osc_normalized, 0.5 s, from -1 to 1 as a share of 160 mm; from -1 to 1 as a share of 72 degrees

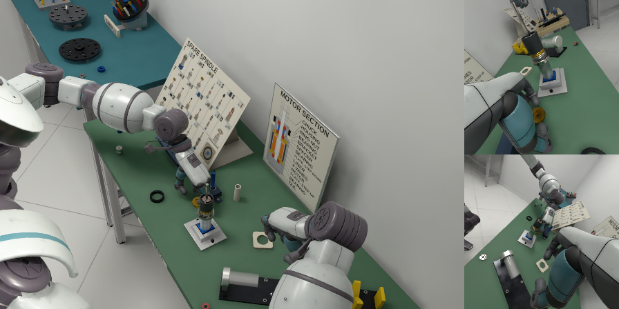R 640 -286 218, 0 1 -100, 4 100 1, 27, tips 24 25 133, 25 91 135, 9 54 93. L 612 99 23, -10 -7 -99, -36 93 -3, 26, tips 24 -26 133, 25 -91 135, 9 -55 93. Base. Camera 162 -707 1143, 42 57 -70, 84 -54 7

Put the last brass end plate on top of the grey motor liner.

[0.000, 0.000, 0.000, 0.000, 0.000, 0.000, 0.53, 0.000, 0.000, 0.000, 0.000, 0.000, 0.000, 0.000, 0.000, 0.000, 0.054, -0.040, -0.041, 0.000, 0.000, -0.007, 0.56, 0.000, 0.000, 0.000, 0.000, 0.000, 0.000, 0.000, 0.000, 0.000, 0.000, 0.000, 0.000]
